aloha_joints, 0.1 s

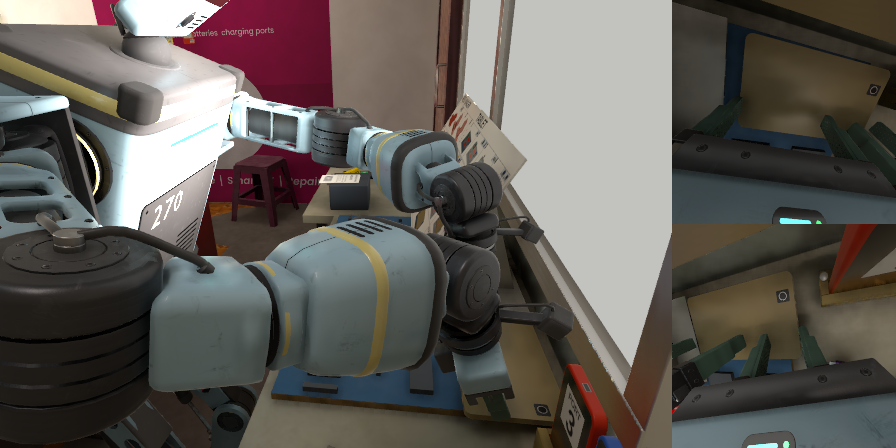R joints 113 47 -102 92 -95 53 -135, 604 -235 54, 33 24 -91, 8 -97 -23, 40. L joints 106 -15 -88 39 -103 78 -126, 606 -105 55, 17 -6 -98, -1 -100 6, 110. Torso joints 436. Base. Camera 491 -656 460, -16 90 -40, 99 15 -4
[1.847, -0.261, -1.543, 0.677, -1.802, 1.361, -2.196, 1.00, 1.967, 0.824, -1.787, 1.608, -1.665, 0.929, -2.363, 0.36, 0.436, 0.000, 0.000, 0.000]

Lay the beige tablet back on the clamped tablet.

[1.843, -0.237, -1.546, 0.708, -1.804, 1.358, -2.188, 1.00, 1.963, 0.822, -1.788, 1.605, -1.668, 0.926, -2.362, 0.36, 0.436, 0.000, 0.000, 0.000]
